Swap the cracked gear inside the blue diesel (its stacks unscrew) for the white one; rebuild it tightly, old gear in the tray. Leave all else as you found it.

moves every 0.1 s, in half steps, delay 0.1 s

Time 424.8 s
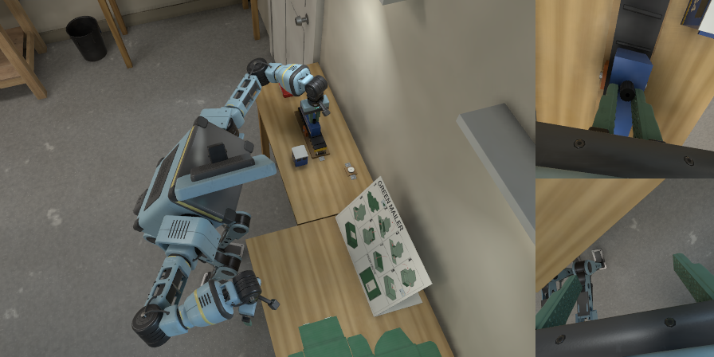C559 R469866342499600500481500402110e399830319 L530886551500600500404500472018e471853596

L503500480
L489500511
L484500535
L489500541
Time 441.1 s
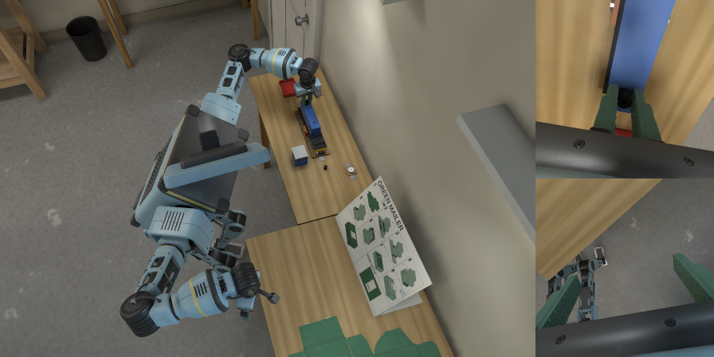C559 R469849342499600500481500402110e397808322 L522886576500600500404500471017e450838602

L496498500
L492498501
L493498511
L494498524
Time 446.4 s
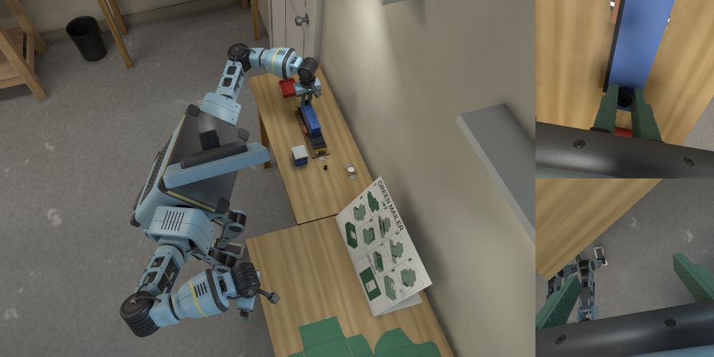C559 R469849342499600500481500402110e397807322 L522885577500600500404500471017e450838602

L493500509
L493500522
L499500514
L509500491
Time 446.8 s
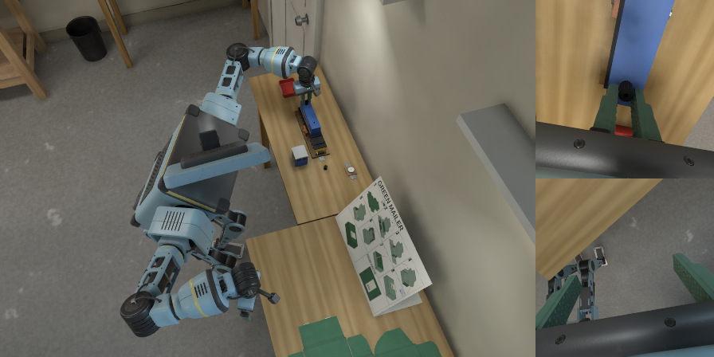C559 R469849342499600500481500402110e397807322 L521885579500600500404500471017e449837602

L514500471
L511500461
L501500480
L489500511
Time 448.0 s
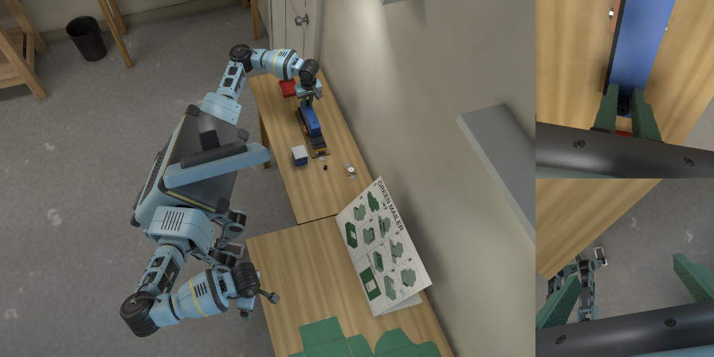C559 R469849342499600500481500402110e397807322 L523885573500600500404500472017e452839602

L484500535
L487500541e476494506
L497500520
L509500489
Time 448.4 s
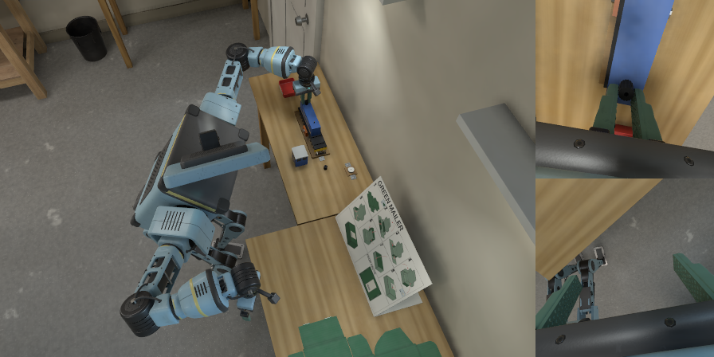C559 R469849342499600500481500402110e397807322 L521885580500600500404500471017e448837602

L514502467
L511500459
L501500480
L489500511
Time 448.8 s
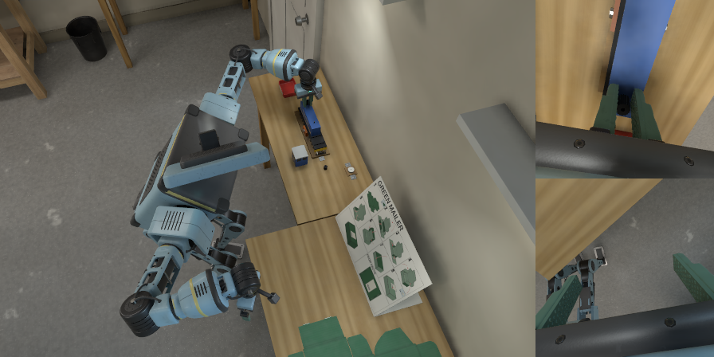C559 R469849342499600500481500402110e397807322 L523885573500600500404500472017e452839602

L486500533
L489500539
L495500518
L503500490
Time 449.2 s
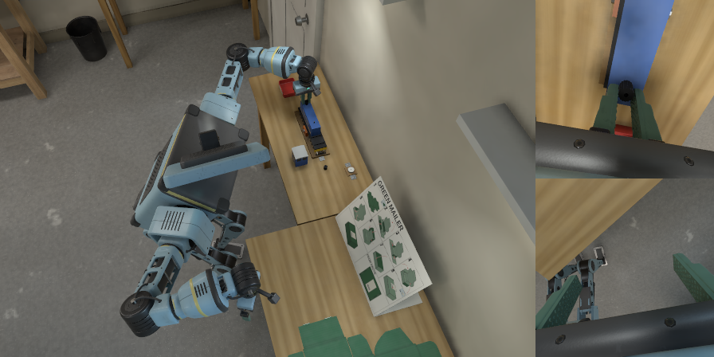C559 R469849342499600500481500402110e397807322 L521885580500600500404500471017e449837602

L507500480
hold
hold
L500500500
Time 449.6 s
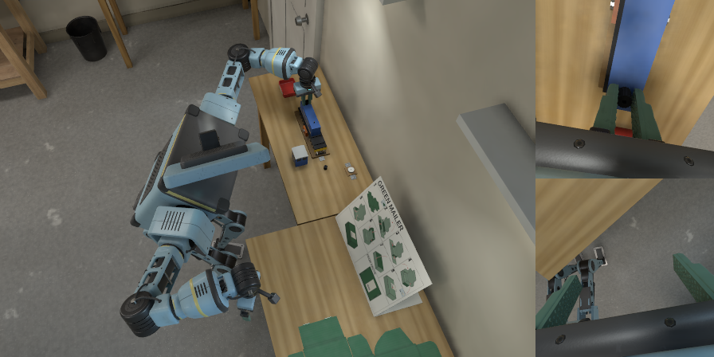C559 R469849342499600500481500402110e397807322 L522885577500600500404500471017e450838602

L500500500500500500483
hold
hold
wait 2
L500498498500466500500
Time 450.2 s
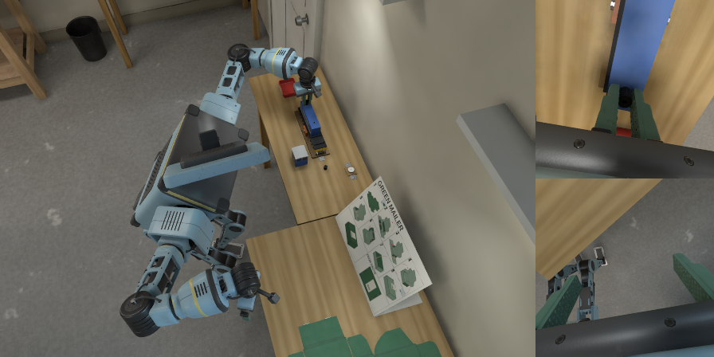C559 R469849342499600500481500402110e397807322 L522885577500600500404500471015e450838602

L500496500500420500500
L500494500500394500500
L500492498500386498500
L500490498500408498500
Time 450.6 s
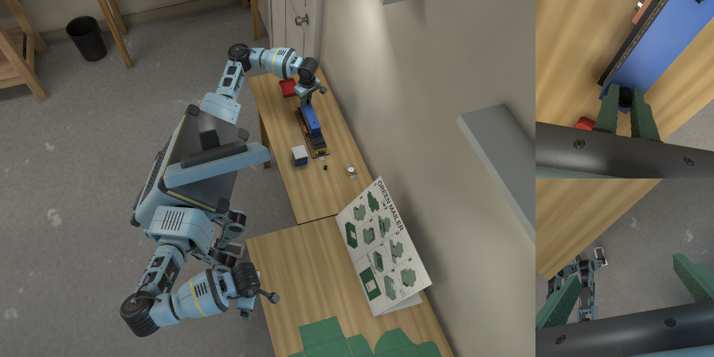C559 R469849342499600500481500402110e397807322 L522885577499600500428500431015e450838602

L500490500500454498500
hold
hold
L500490500500500500510
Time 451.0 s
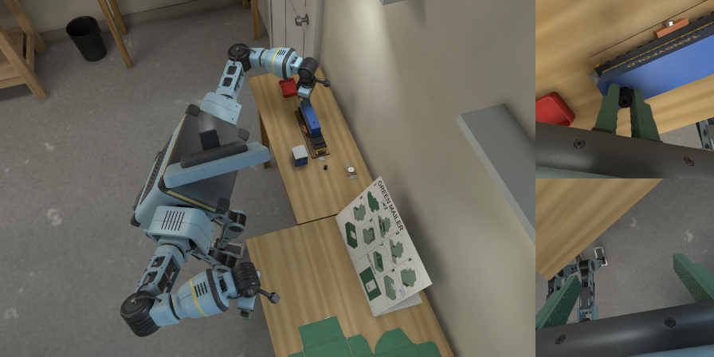C559 R469849342499600500481500402110e397807322 L522885577500600500463500407015e450838602

hold
L498492498
L498508494
L496512494
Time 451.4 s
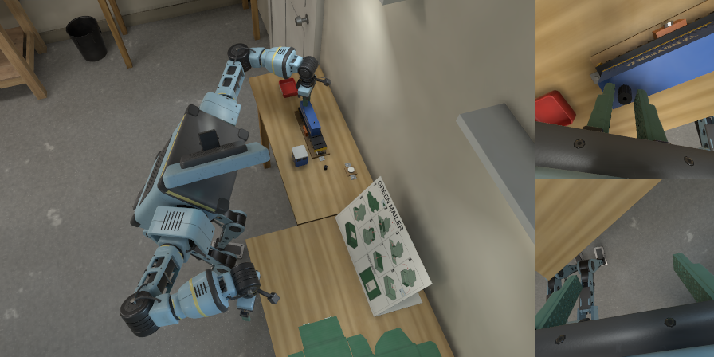C559 R469849342499600500481500402110e397807322 L522884577500600500463500407025e450838602

L486510505500500500491
L481504513
L494502506
L520500499
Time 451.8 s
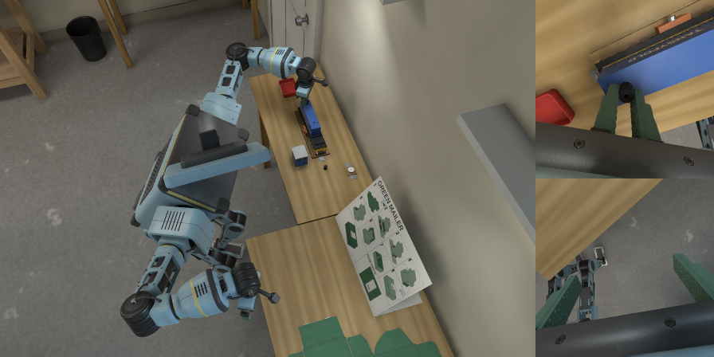C559 R469849342499600500481500402110e397807322 L520886578500600500463500407016e448836603

L537500488
L533500484
L505500492
L474500504
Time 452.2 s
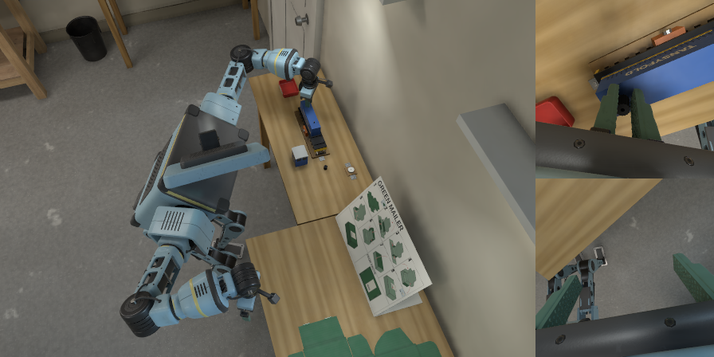C559 R469849342499600500481500402110e397807322 L525886575500600500463500407016e454839601

L459500513e456482509
L465500514e460486507
L494500506e494498500
L524500498e524510496
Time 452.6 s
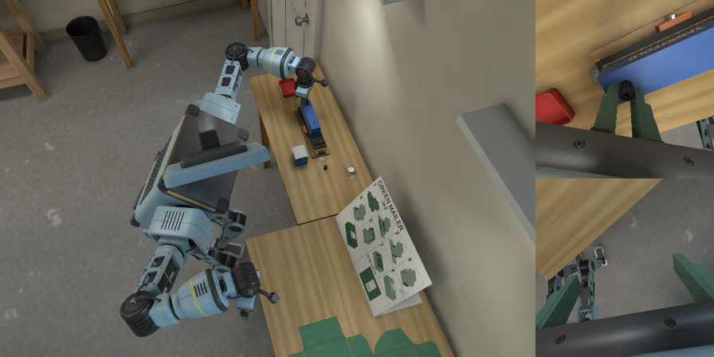C559 R469849342499600500481500402110e397807322 L519886578500600500463500407016e447837603

L537500488e540518493
L531500486e534516494
L506500496e506504500
L480500505e480490503
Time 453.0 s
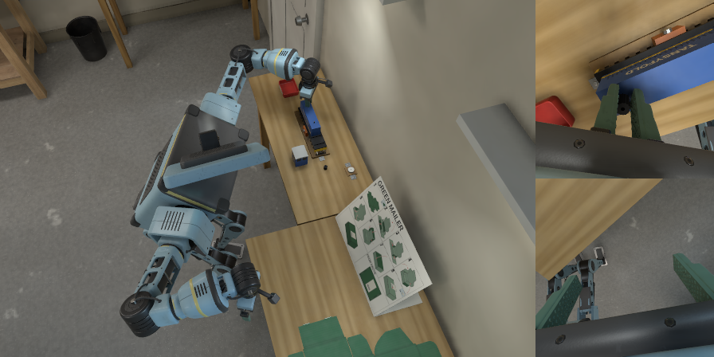C559 R469849342499600500481500402110e397807322 L525886576500600500463500407016e453839602

L480498507e480492505
L492500503
hold
hold
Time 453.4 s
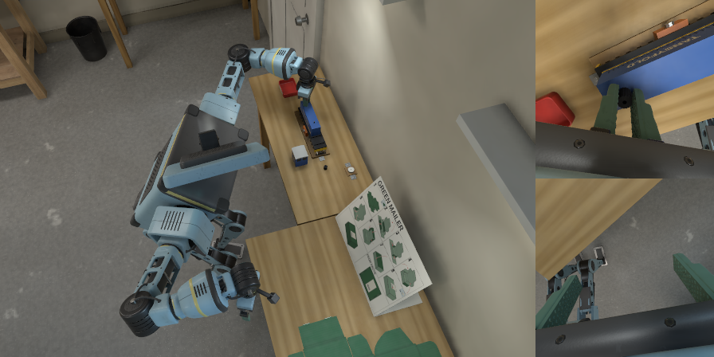C559 R469849342499600500481500402110e397807322 L522885577500600500463500407016e450838602

hold
L500500500500500500492
L500500500500500500492
L500500500500500500492
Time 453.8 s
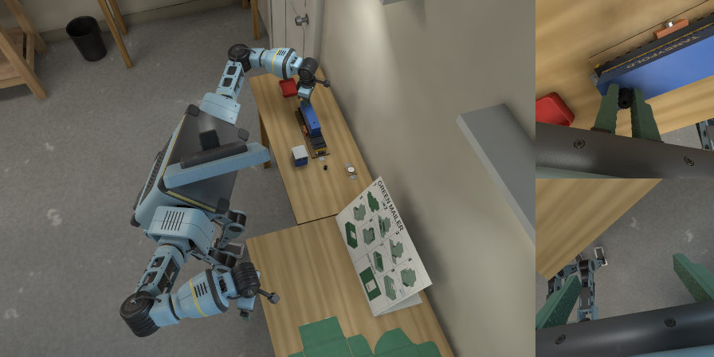C559 R469849342499600500481500402110e397807322 L522886577500600500463500407016e450838602

hold
L500500500500492500500
L500498500500454500500
L500494498500412500500
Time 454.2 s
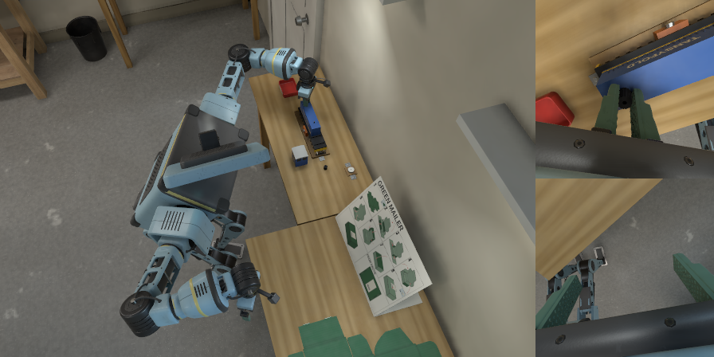C559 R469849342499600500481500402110e397807322 L522886577500600500465500406015e450838602

L500494498498388500500
L500494498498388498500
L498496498500422500500
L498498498500468500500
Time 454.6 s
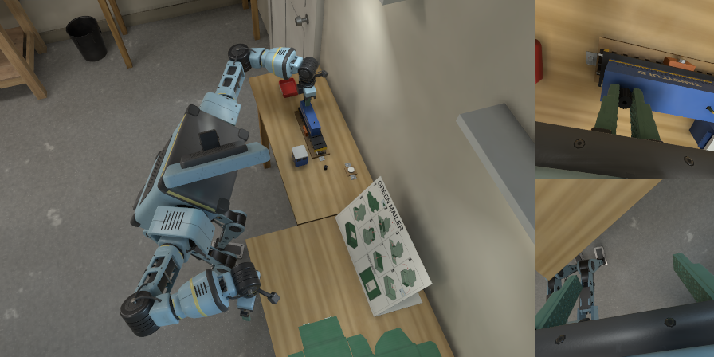C559 R469849342499600500481500402110e397807322 L522885577500600500536500407015e450838602

L500500498
L500500498498500500500
L500498498
L500482500500508500500
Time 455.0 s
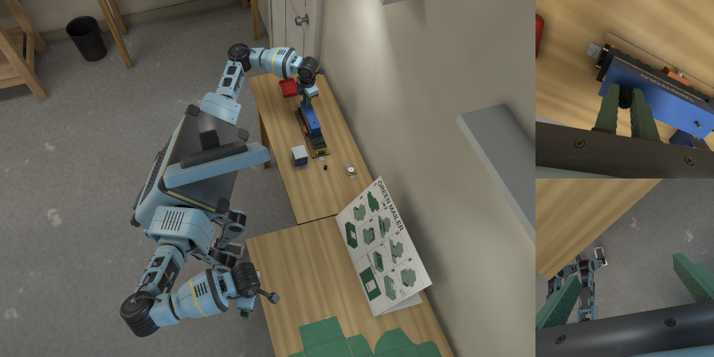C559 R469849342499600500481500402110e397807322 L522884577500600500549500413015e450838602

L498462502500518500500
L499464516500534500500
L502482536500548500500
L506514560500556500500
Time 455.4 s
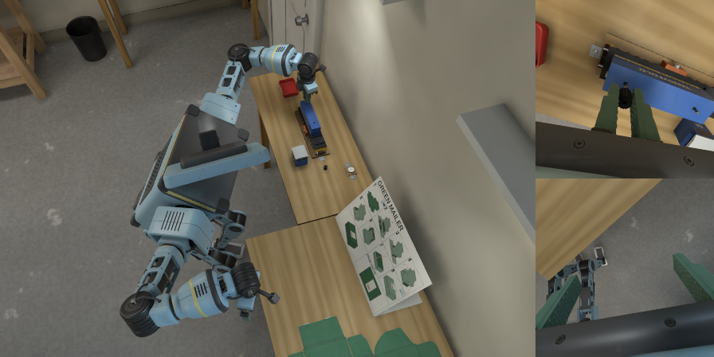C559 R469849341499600500481500402110e397807322 L522879578500600500537500407015e450838602

L507542578502558500500
L506558590502558500500
L506562594502558500500
L505568584502554500500e500508502
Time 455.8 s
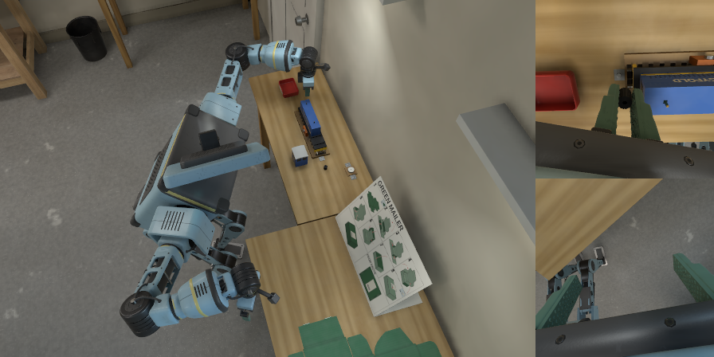C559 R469849342499600500481500402110e397807322 L524886593500600500496500400015e448836603

L506576568502550500500e506514500
L505582540500534500500
L501588516
L500572502
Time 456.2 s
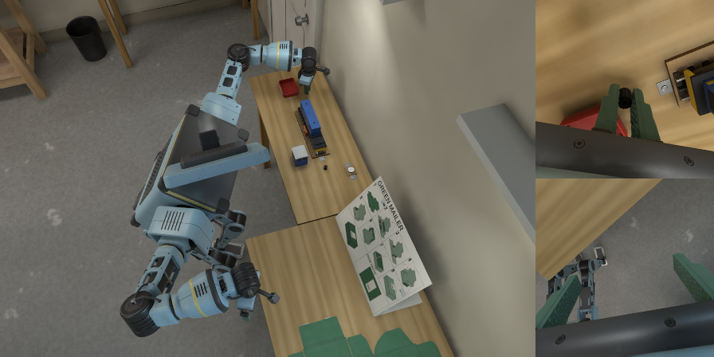C559 R469849342499600500481500402110e397808322 L525901608500600500463500407015e449838602

L500548498
L502522498
L500508500
hold
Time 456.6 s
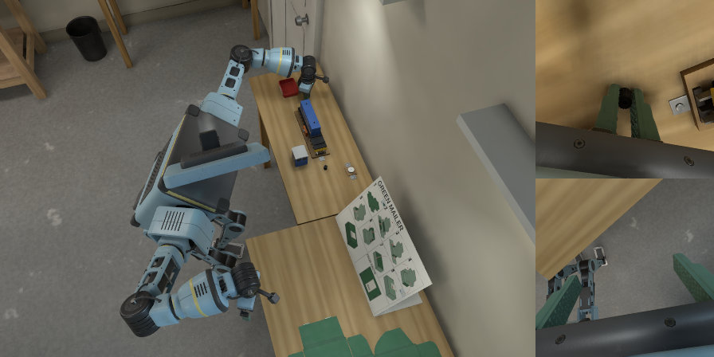C559 R469849342499600500481500402110e397808322 L525913608500600500462500407015e450840602

hold
L500502500500500500540
L500502500500500500540
L500500500500500500540
L502500500500500500530
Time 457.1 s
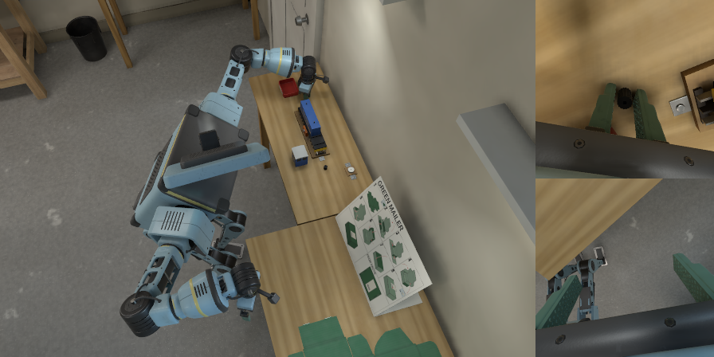C559 R469849342499600500481500402110e397807322 L525913608500600500462500407030e450840602

hold
L500500500
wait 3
L500498500
L500486500500502500500
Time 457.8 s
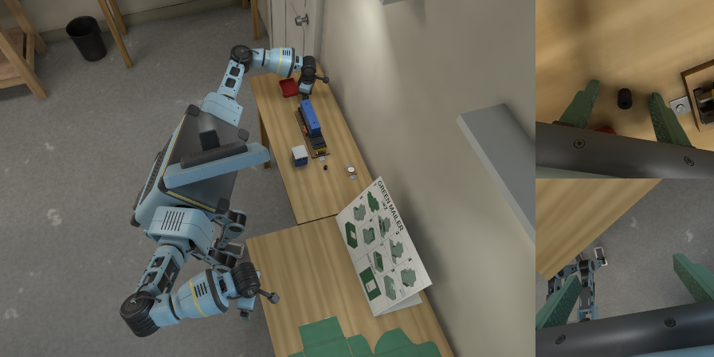C559 R469849342499600500481500402110e397807322 L525913608500600500462500407060e450840602

L500454500500506500500
L500422500500516500500
L500400498500534500500
L499400488500550500500
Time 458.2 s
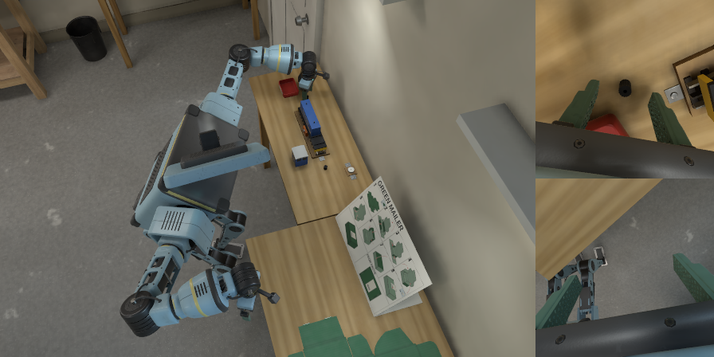C559 R469849342499600500481500402110e397807322 L525904608500600500457500410060e449838602

L500416468500558500500
L502436440500560500500
L504452412502560500500
L505460393502558500500
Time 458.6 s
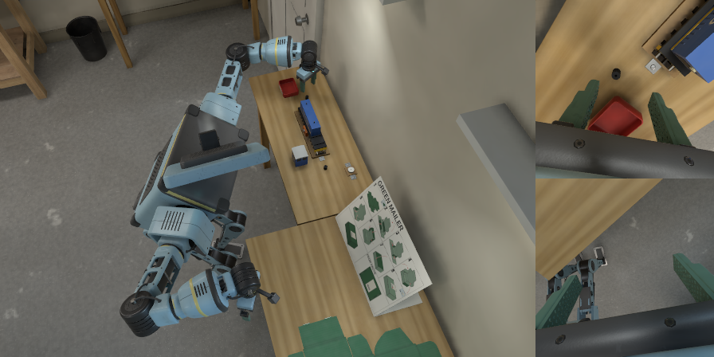C559 R469849342499600500481500402110e397807322 L525885601500600500425500434060e448837602

L505462387500556500500
L505464389498548502500
L503470396498526502500
L504484410
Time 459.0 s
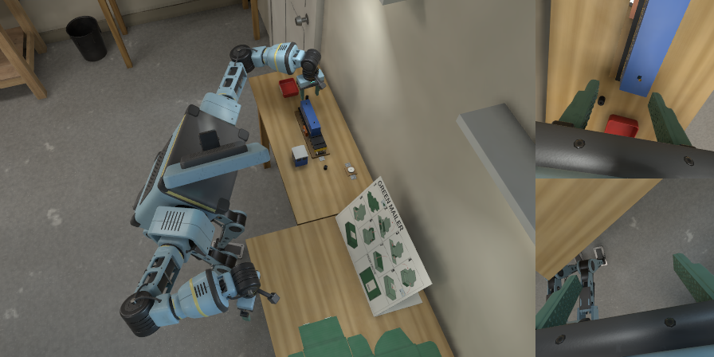C559 R469849342499600500481500402110e397807322 L526877578500600500405500469060e455839601

L502510436
L502542464
L501574486
L502584496
